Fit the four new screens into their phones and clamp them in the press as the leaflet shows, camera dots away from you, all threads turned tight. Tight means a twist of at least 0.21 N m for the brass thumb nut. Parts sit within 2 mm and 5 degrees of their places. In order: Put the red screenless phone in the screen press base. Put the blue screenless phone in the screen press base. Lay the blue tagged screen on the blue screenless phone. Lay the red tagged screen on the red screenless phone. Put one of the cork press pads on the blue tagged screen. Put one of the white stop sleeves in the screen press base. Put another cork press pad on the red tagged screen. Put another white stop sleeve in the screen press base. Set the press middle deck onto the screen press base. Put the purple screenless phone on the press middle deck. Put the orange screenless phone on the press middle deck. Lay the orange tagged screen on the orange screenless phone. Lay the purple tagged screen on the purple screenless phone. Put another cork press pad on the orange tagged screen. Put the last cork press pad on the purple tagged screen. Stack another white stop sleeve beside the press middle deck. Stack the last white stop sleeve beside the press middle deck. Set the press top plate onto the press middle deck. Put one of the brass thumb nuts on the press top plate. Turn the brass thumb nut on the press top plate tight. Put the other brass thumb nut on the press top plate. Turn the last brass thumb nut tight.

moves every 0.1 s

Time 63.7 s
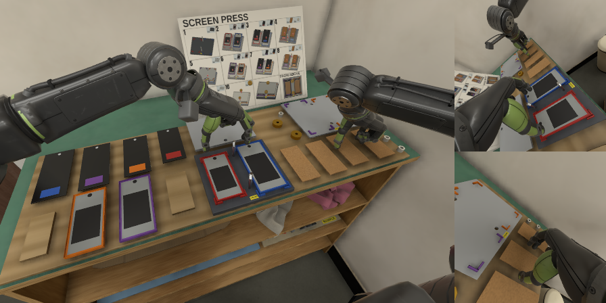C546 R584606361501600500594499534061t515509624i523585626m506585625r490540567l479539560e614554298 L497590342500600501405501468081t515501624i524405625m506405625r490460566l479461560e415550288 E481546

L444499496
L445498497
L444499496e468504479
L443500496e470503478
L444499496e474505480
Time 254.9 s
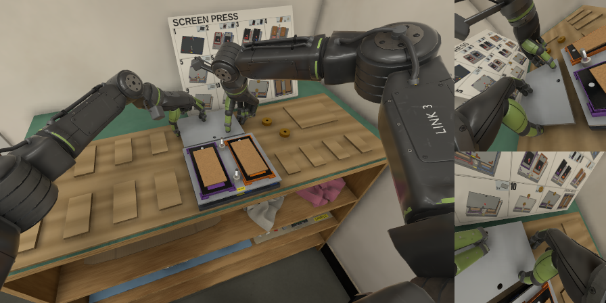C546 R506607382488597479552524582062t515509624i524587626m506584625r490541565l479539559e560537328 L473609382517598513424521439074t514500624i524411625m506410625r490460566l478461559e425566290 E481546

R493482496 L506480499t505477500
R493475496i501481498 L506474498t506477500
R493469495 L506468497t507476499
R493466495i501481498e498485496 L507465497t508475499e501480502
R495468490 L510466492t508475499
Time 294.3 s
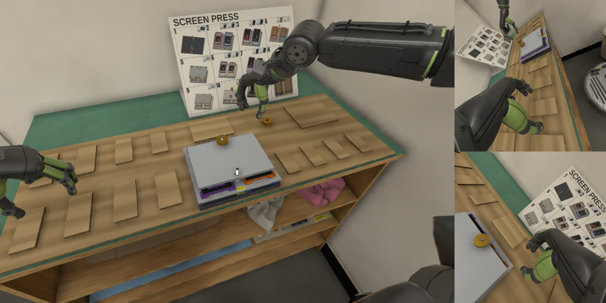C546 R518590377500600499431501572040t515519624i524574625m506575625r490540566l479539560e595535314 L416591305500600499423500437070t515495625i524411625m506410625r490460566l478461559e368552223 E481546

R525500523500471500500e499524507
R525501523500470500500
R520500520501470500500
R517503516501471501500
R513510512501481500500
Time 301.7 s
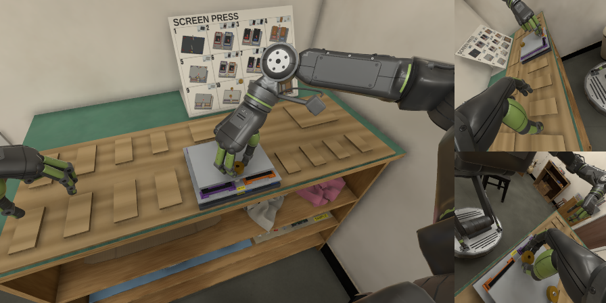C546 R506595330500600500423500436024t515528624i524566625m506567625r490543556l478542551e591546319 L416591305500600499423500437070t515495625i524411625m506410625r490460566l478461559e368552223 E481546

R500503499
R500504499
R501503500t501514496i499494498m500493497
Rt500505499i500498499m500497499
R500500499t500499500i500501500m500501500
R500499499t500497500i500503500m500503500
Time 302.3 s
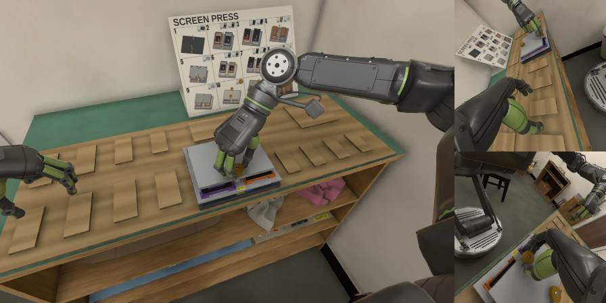C546 R506597330500600500423500436026t515527624i524567625m506568625r490543556l478542551e591547319 L416591305500600499423500437070t515495625i524411625m506410625r490460566l478461559e368552223 E481546

Rt500495500i500505500m500505500
Rt500491500i500509500m500509500r500500503l500499504
Ri500506500m500506500r500499503l500499503
Rt500496500r500498507l501498506
Rr500499503l500499503
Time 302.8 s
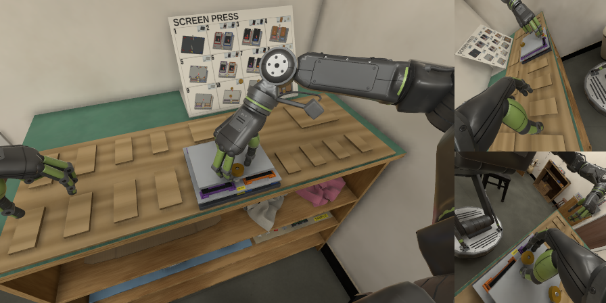C546 R506597330500600500423500436044t515517624i524576625m506576625r490541560l478540555e591547319 L416591305500600499423500437070t515495625i524411625m506410625r490460566l478461559e368552223 E481546

Rr500500502l500500503
Rr500500502l500500502
hold
Ri499501501r500500502
Rr500500502l501500501
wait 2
R505500502r500499501
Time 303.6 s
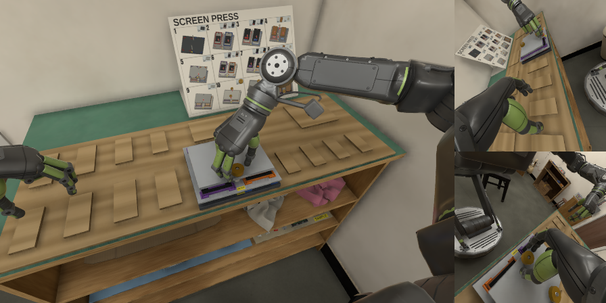C546 R506597330500600500423500436044t515517624i523577626m506576625r490541565l479540559e591547319 L416591305500600499423500437070t515495625i524411625m506410625r490460566l478461559e368552223 E481546

R508501507
R502501513
R495500516
R496499518i500496499
R503499517
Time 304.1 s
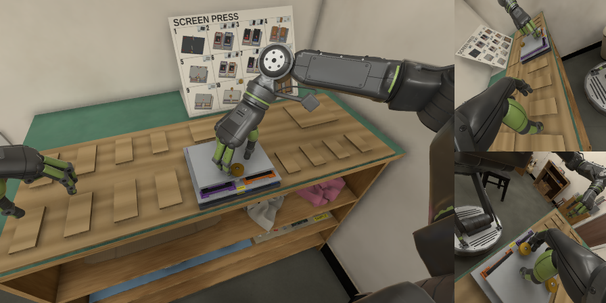C546 R506597336499600500423499436047t515517624i524582626m506577625r490540566l479540559e589548321 L416591305500600499423500437070t515495625i524411625m506410625r490460566l478461559e368552223 E481546

R511499514i499492499e501496499
R517499508i499490499e507498496
R521499499i500489499e514502492
R524500490i501490499e518501489
R523500479
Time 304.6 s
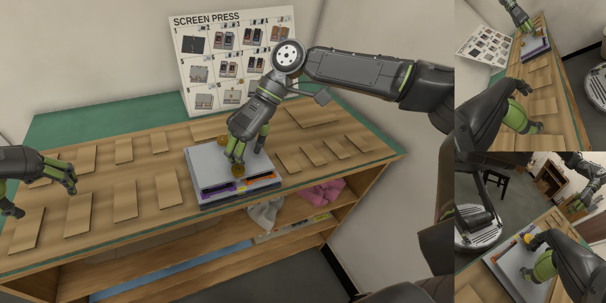C546 R513597340499600501422500437042t515517624i521571624m506577625r490540566l479540559e594548317 L417591304500600499423500437070t515495625i524411625m506410625r490460566l478461559e368552222 E481546

R516500474i503502501
R507502472i502505501
R497503477i501505501m502510503
R488503485m502512503
R484502491i499502500m501513503
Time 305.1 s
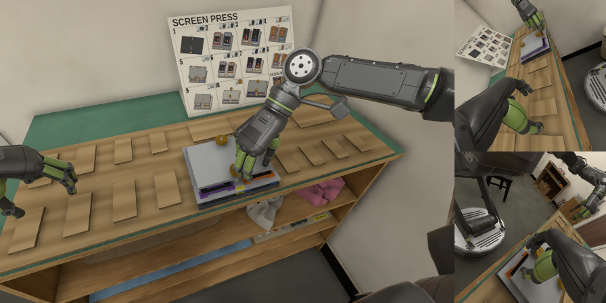C546 R516597329499600500423499437042t515518624i524575625m507573624r490540566l479540559e599548314 L416590305500600499423500437070t515495625i524411625m506410625r490460566l478461559e367552224 E481546

R483500499m501510502
R483499507m500506501
R484499514m499501500
R485499518m499496499e482496511
R491498519m499494499
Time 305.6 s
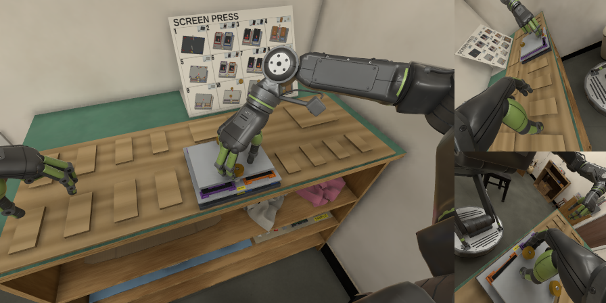C546 R508598332500600500423500436049t515517624i524579625m507583626r490540566l479540559e591548320 L416591305500600499423500437070t515495625i524411625m506410625r490460566l478461559e368552223 E481546

R498499518
R506500514i500494500
R513499511i500493500m500499500
R519499505i500492499
R523500498i501491499
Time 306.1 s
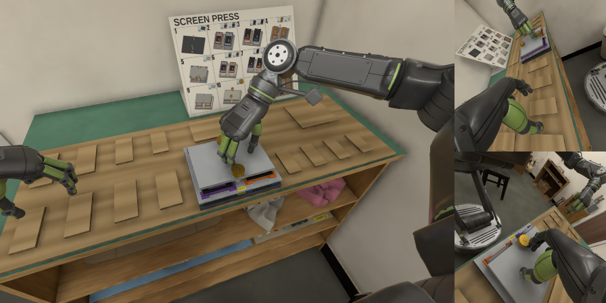C546 R510597341499600501422500437046t515517624i522579626m506577625r490540566l479540559e591548320 L417591305500600499423500437070t515495625i524411625m506410625r490460566l478461559e368552223 E481546

R525500485i502493499
R523500475
R513501473i502503501
R503502474i500504501e509497493
R493502480m501510502
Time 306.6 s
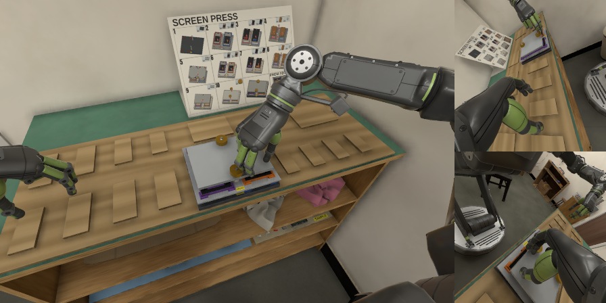C546 R517597332499600501422499437039t515517624i524574625m506568623r490540566l479540559e599548314 L416590305500600499423500437070t515495625i524411625m506410625r490460566l478461559e367552223 E481546

R487502486i500503500m501512503
R484501494m500512503
R483500502i500501500m500509502
R482499511
R483499517m499499500
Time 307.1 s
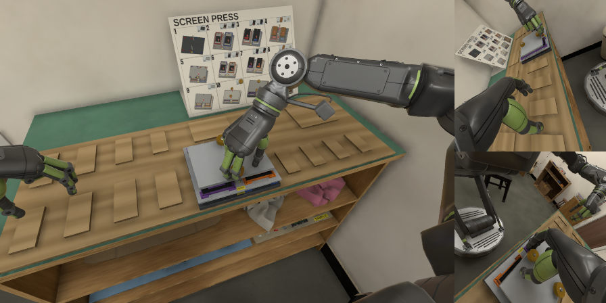C546 R510597331500600500423500436047t515518624i524577625m507583626r490540566l479540559e594548318 L416591305500600499423500437070t515495625i524411625m506410625r490460566l478461559e368552223 E481546

R488499518m499497500
R494499517i499497500m499495499
R502499516i499494499m500495499
R509500513i499493499
R515500509i500492499
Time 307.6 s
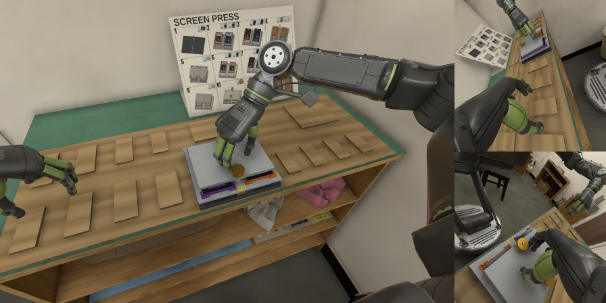C546 R507597339499600500423499436047t515517624i523581625m506577626r490540566l479540559e589548321 L416591305500600499423500437070t515495625i524411625m506410625r490460566l478461559e368552223 E481546

R520499503i500491499e512499493
R524499492e518498489
R526500481e523499485
R519500475i502502501
R510501473i501503501
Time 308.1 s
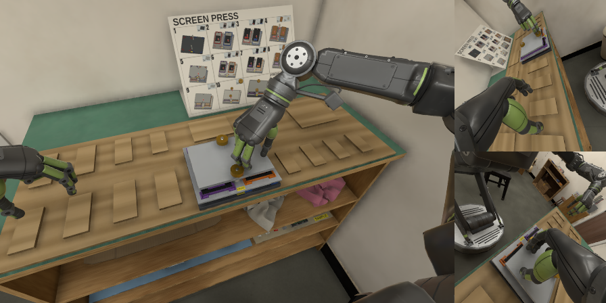C546 R517597336499600501422499437039t515517624i523572625m505570624r490540566l479540559e598548315 L416590304500600499423500437070t515495625i524411625m506410625r490460566l478461559e368552223 E481546

R499502476i500504501m502508502
R491502482m501510502
R486502489i500502500m501512503
R483501496m500512503
R482499505
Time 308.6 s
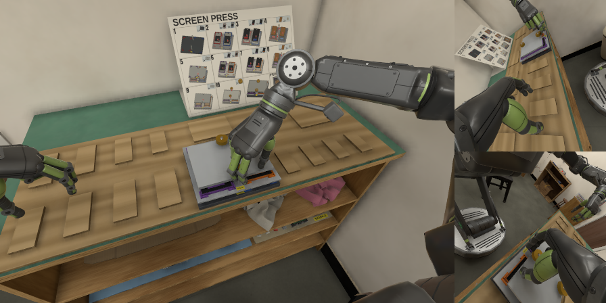C546 R513597328500600500423500436045t515518624i524576625m508580626r490540566l479540559e597548316 L416590305500600499423500437070t515495625i524411625m506410625r490460566l478461559e368552223 E481546

R483499511
R490499508m499499499
Rm499496499
Rm499495499
hold
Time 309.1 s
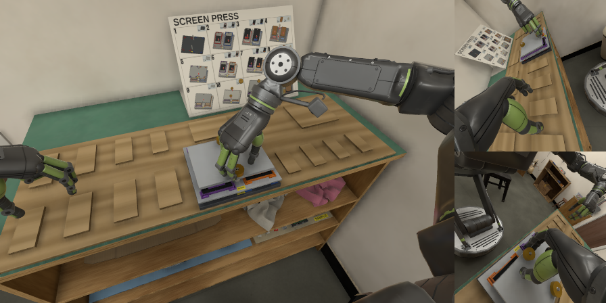C546 R508597331500600500423500436046t515517624i524578625m506579626r490540566l479540559e592548319 L416590305500600499423500437070t515495625i524411625m506410625r490460566l478461559e368552223 E481546

Ri499498500m500497500
hold
R500499501i499497500m500497499
R499499503m500496499
R498499504
R498499505
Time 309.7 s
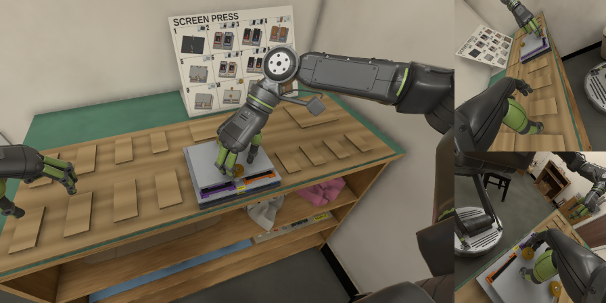C546 R508597332500600500423500436045t515517624i524578626m506576625r490540566l479540559e591548319 L416590305500600499423500437070t515495625i524411625m506410625r490460566l478461559e368552223 E481546

R498499506i499495499e496496502
R498499506
R498499506i499493499m500501500
R499499506i499492499
R500499506i499492499
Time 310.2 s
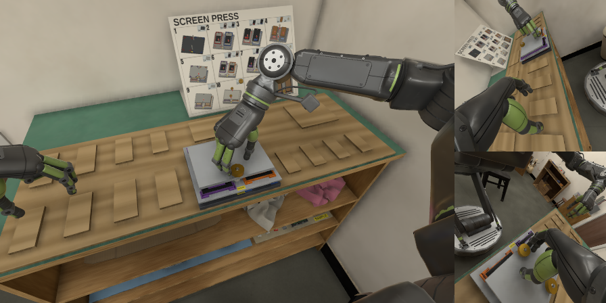C546 R506597335500600500423500436045t515517624i524579625m506575625r490540566l479540559e589547321 L416591305500600499423500437070t515495625i524411625m506410625r490460566l478461559e368552223 E481546

R501499506i499491499m500501500
R503499506
R504499505i499491499
R505500505
R506500504i500492499
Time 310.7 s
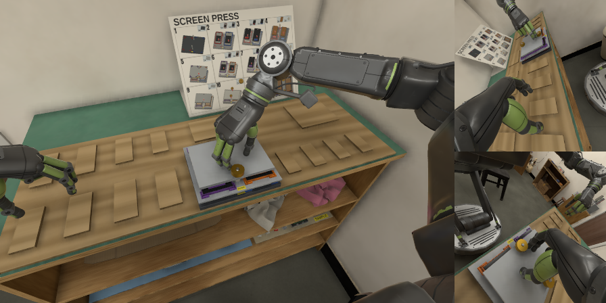C546 R506597338499600500423500437044t515517624i522576625m506576625r490540566l479540559e589547321 L416591305500600499423500437070t515495625i524411625m506410625r490460566l478461559e368552223 E481546

R507499503
R507499502i501495499
R507500502i501497499
R507500501i502499500
R508500500
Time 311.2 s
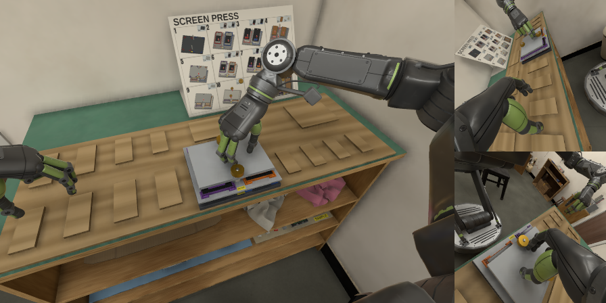C546 R509597340499600501423500437042t515517624i523571624m506576625r490540566l479540559e589548320 L416590305500600499423500437070t515495625i524411625m506410625r490460566l478461559e368552223 E481546

R508500499i502501501
R508500499i501502501
R508500498i501504501
R507500496i501504500
R507500495i501505500
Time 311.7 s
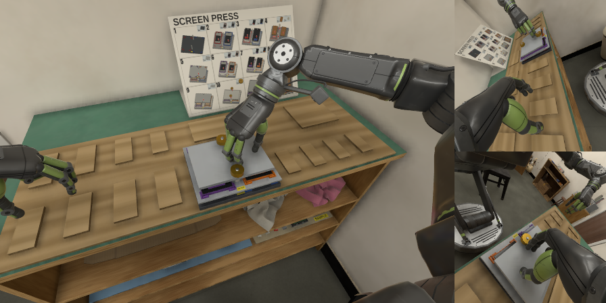C546 R512597341499600501422500437042t515517624i523572625m506576625r490540566l479540559e591548319 L416590305500600499423500437070t515495625i524411625m506410625r490460566l478461559e368552223 E481546

R507500495
R506500495i502506500
R505500494i502506501
R505500493
R505500493i501506501
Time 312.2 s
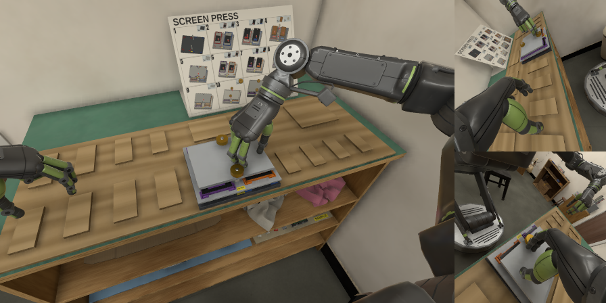C546 R515597339499600500423500437043t515517624i524574625m506576625r490540566l479540559e594548317 L416590305500600499423500437070t515495625i524411625m506410625r490460566l478461559e368552223 E481546

R504500493i501506500
R503500492
R504500492i500505500
R504500492m501503501
R504501492m501505501
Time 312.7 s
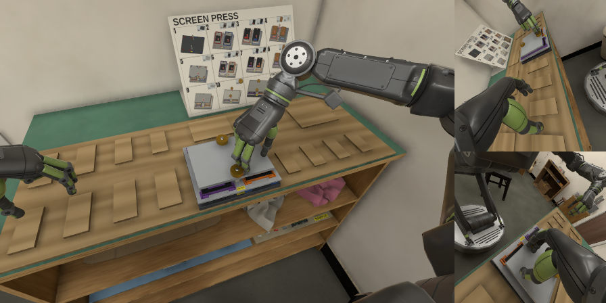C546 R516597337499600501422500437044t515517624i525579625m505573624r490540566l479540559e597549316 L416590305500600499423500437070t515495625i524411625m506410625r490460566l478461559e368552223 E481546

R503501492i499500500m502506502
R503501491i499497500m502507502e504497497
R502501491i500496500m502508502
R501501491i500497500m501509502
R500501491m501510502
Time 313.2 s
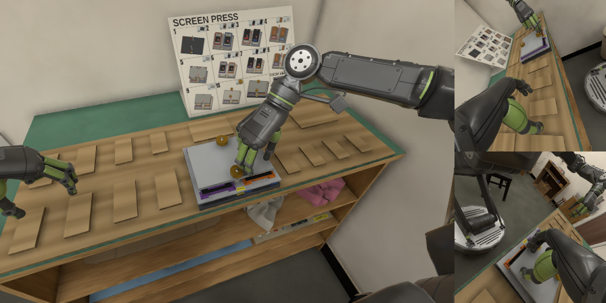C546 R518597334499600500422499437042t515517624i524577625m507572624r490540566l479540559e599548314 L416591305500600499423500437070t515495625i524411625m506410625r490460566l478461559e368552223 E481546

R500501491m500511503
R499501492m500512503
R497501493m500512502
R496502493m500512502
R496502493
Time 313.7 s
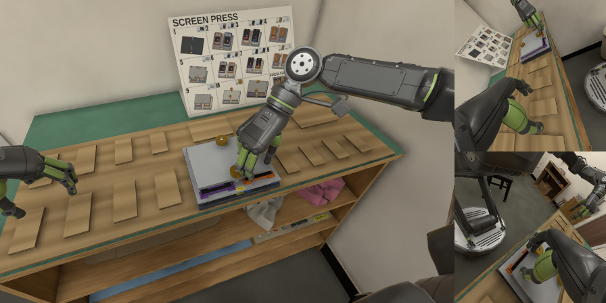C546 R518597331499600500423499436044t515517624i524577625m507575625r490540566l479540559e599549314 L416591305500600499423500437070t515495625i524411625m506410625r490460566l478461559e368552223 E481546

R495501494m499511502
R494500494
R495499495m498502500
R495499496m498499499
R495499497m499496499
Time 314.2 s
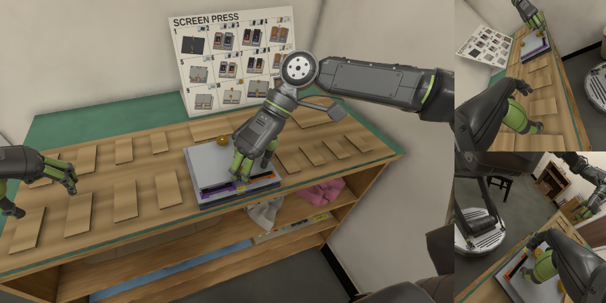C546 R515598329500600500423500436049t515517624i524577625m506585627r490540566l479540559e599549314 L416591305500600499423500437070t515495625i524411625m506410625r490460566l478461559e368552223 E481546

R495499497m500495499
R495499498m500495499
R495499499m500495499
R495499501m500496499
R495499502m500496499
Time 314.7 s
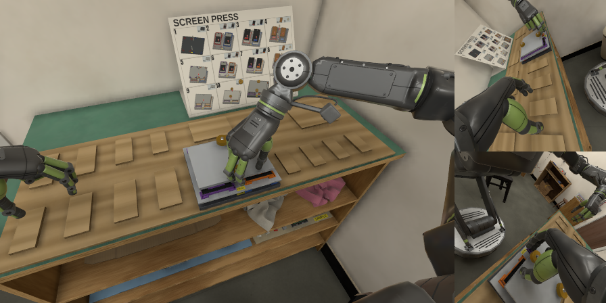C546 R512598328500600500423500436046t515517624i524577625m506579626r490540566l479540559e597549316 L416591305500600499423500437070t515495625i524411625m506410625r490460566l478461559e368552223 E481546

R495499503
R495499504m499495499
R496499504
R497499504
R497499505m499494499
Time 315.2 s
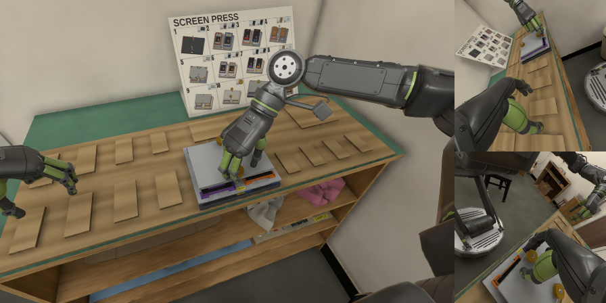C546 R510598330500600500423500436046t515517624i524577625m506579625r490540566l479540559e594548318 L416591305500600499423500437070t515495625i524411625m506410625r490460566l478461559e368552223 E481546

R498499505
R498500504t500501500i500499500m500497500
R497500501t501507499i500496499m500496499r500500499
R496499499t501514498i499493499m500493498r500500497l500500497
R496499497t501517497i499491499m500492498
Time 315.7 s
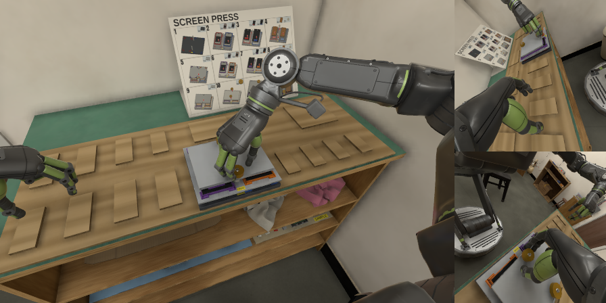C546 R507598331500600500423500436035t516524623i524574625m506575624r490540565l479540558e592549319 L416591305500600499423500437070t515495625i524411625m506410625r490460566l478461559e368552223 E481546

R496499496t499495501i500501501m500500501r500500501l500499501e498497501
R497499497t499489502l500500502e498497501
Rt499488501i500504500l500500502e498498501
Rt500495500l500500501
Rt500499500
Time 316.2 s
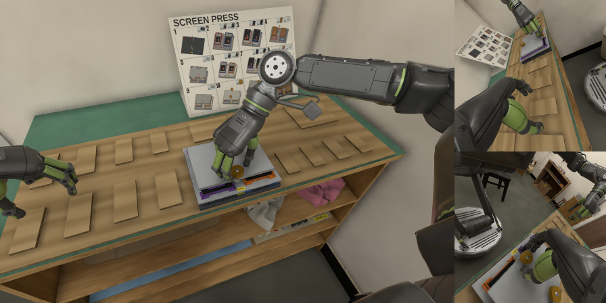C546 R506598330500600500423500436042t515518624i524575625m506575625r490540566l479539559e591548320 L416591305500600499423500437070t515495625i524411625m506410625r490460566l478461559e368552223 E481546

hold
Rt500512500i500490500m500489500
R501499499500501500500t500512500i500489500m500488500
Rt500511500i500489500m500492500
Rt501507498i500498499m500497498
R501500499500501500500t502521493i499492497m500491495r500500498l500500498
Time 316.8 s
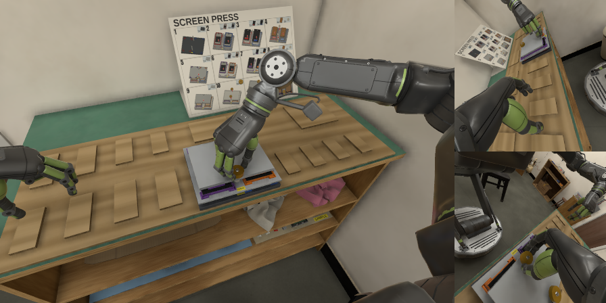C546 R506598330500600500422500437026t515526625i524567626m506566626r490540566l479539559e591548319 L416591305500600499423500437070t515495625i524411625m506410625r490460566l478461559e368552223 E481546

R500500499500502500500t504533486i498486494m499485492r500500497l501500497
R500499499500504500500t504533486i498485495m499485493
R500498499500508500500t504534486i497483495m499483493r500500497l501501497
R500498499501513500500r500500497
R500498499501517500500m500483493l500500498
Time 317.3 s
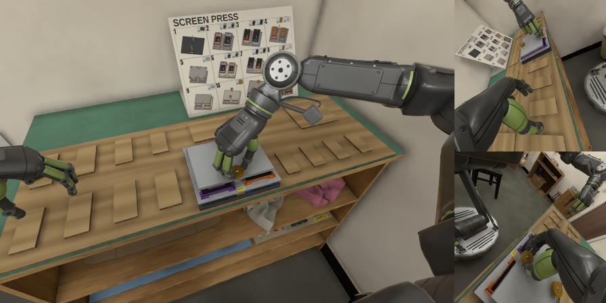C546 R506598330500600500415500447023t515528624i524566625m505565625r491540561l479540555e594547318 L416591305500600499423500437070t515495625i524411625m506410625r490460566l478461559e368552223 E481546

R500499499500519500500r500500497l500500498
R500499499500519501500
R500499499500519501500m500484493r499501497l500501498e511495491
R501499499500519500500
R500499499500520500500
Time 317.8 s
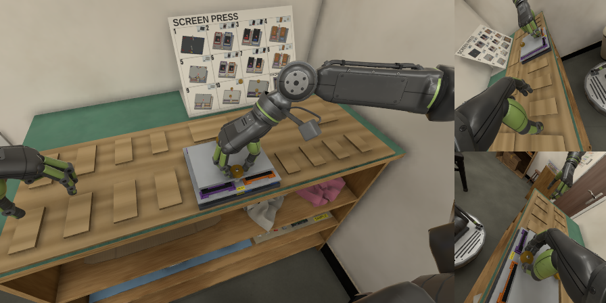C546 R506598330500600500402500480023t514528624i524566625m505565625r490540557l479541552e600545313 L416591305500600499423500437070t515495625i524411625m506410625r490460566l478461559e368552223 E481546

R500499499500520500500r500501499l500501499
R501499499500519500500
R501499499500519500500
R500499499500520500500t504533486r500502499
R500499499500520500500m501485494e504492496
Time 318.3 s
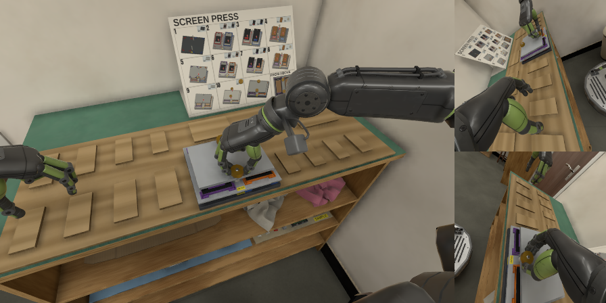C546 R506598330500600500401500517023t514528624i524566625m505565625r490542556l478542551e603544310 L416591305500600499423500437070t515495625i524411625m506410625r490460566l478461559e368552223 E481546

R501499499500520500500
R501499500500520500500
R501499499500520500500t505532487
R501499499500520500500
R501499499500519500500t505531488i497484495
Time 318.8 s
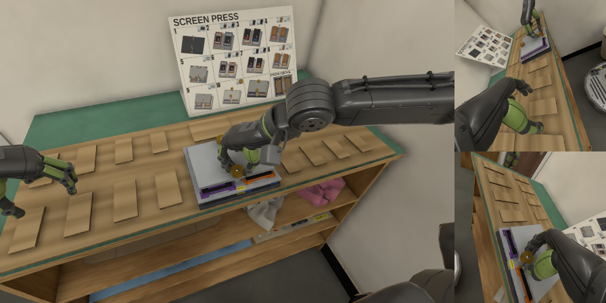C546 R506598330500600501414500552023t514528624i524566625m507566625r490543556l478542551e603542310 L416591305500600499423500437070t515495625i524411625m506410625r490460566l478461559e368552223 E481546

R501499499500520500500t505530488
R500499499500520500500
R501499499500520500500m499485494
R501499499500519500500
R501499500500519500500e485492509
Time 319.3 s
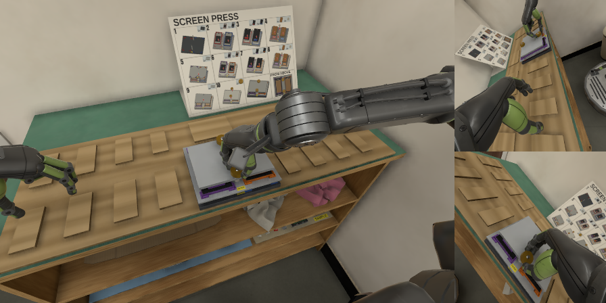C546 R507598330500600501439499579023t514528624i524566625m506566625r490543556l478542551e599541313 L416591305500600499423500437070t515495625i524411625m506410625r490460566l478461559e368552223 E481546

R501499500500520500500
R501499500500520500500
R501499500499520500500
R501499500499520500500
R501499500500520499500t507530489i498485495
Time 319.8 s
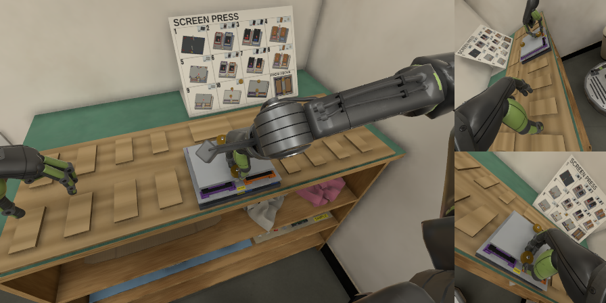C546 R507598330500600501471499596023t513528624i524566625m506566625r490543556l478542551e589537319 L416591305500600499423500437070t515495625i524411625m506410625r490460566l478461559e368552223 E481546

R502499499500520499500
R502499499500520500500e478491508
R501499500500520500500
R501499499500520500500
R502499499500520500500t508529489m499486494
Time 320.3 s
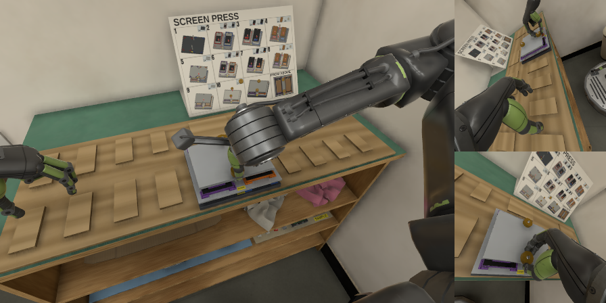C546 R507598330500600501507499600023t512528624i524566625m506566626r490543556l478542551e577534324 L416591305500600499423500437070t515495625i524411625m506410625r490460566l478461559e368552223 E481546

R502499499500520500500
R502499499499520500500e478495504
R502498499499517500500e482491502
R502498499500512500500e486489500
R502499499500509500500t511529489e490490499
